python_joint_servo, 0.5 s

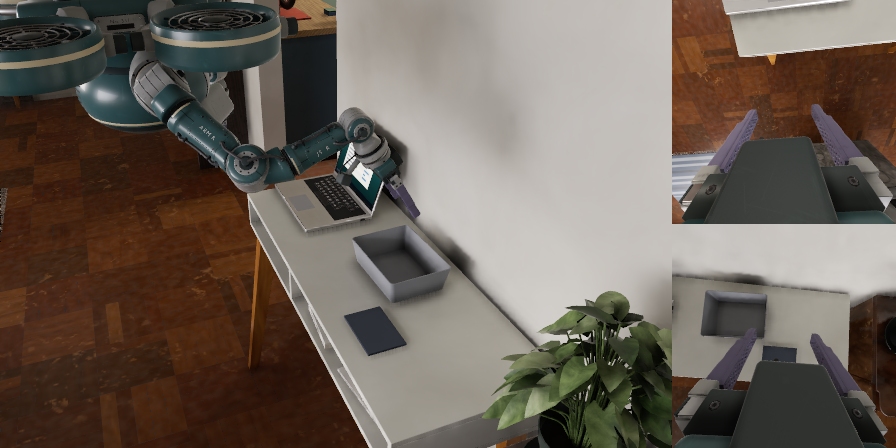R joints 38 46 -10 78 47 -81 -2, 472 -395 1116, 52 0 -86, 0 -100 0, 80. L joints -3 68 -19 131 59 -89 45, 211 278 1017, 0 0 -100, 0 -100 0, 80. Torso joints 743. Camera -89 -1411 1763, 31 79 -52, 93 -37 -1
right.servo_j([0.662, 0.805, -0.177, 1.356, 0.826, -1.416, -0.038])
right.gripper.move(0.080)
left.servo_j([-0.058, 1.188, -0.337, 2.292, 1.026, -1.547, 0.783])
left.gripper.move(0.080)
torso.move(0.743)

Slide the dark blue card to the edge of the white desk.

right.servo_j([0.670, 0.807, -0.176, 1.359, 0.827, -1.429, -0.037])
left.servo_j([-0.055, 1.194, -0.325, 2.302, 1.040, -1.557, 0.787])
torso.move(0.692)
